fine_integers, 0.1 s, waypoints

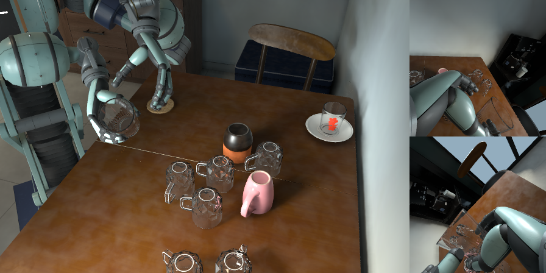R 607 186 237, 79 55 -28, 35 -77 -54, 50, tips 15 15 124, 21 81 126, 4 80 125, -13 74 122. L 602 220 310, 28 -71 -65, -79 -55 26, 88, tips 15 5 125, 21 -98 126, 4 -98 125, -12 -99 122. Camera 1248 49 731, -68 36 -65, 47 88 -1
60664,18620,23693,-20791,-231,-12890,5024,1488,1516,12430,2117,8099,12556,429,7981,12540,-1254,7352,12190,60181,21959,30968,22034,-9918,8017,8846,1463,527,12454,2086,-9815,12563,421,-9823,12499,-1214,-9912,12185

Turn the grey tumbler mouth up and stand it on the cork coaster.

60648,18593,23800,-20999,-877,-13376,3530,1789,4712,11628,2055,5733,12099,465,6811,12233,-1252,7397,12186,60514,21166,30407,22355,-10114,7469,8820,1469,521,12457,2081,-9810,12565,425,-9901,12590,-1209,-9932,12182
